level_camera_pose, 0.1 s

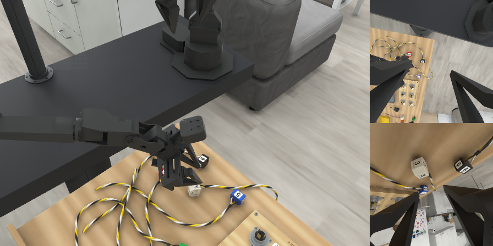R 38 648 460, 67 74 5, -8 0 100, 42. L 9 377 648, 0 100 -1, 78 1 62, 66. Camera 1539, 1 72 69, 100 -1 0
R509662365567574505492500600042 L502594412500600499578501562066

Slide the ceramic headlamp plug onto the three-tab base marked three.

hold
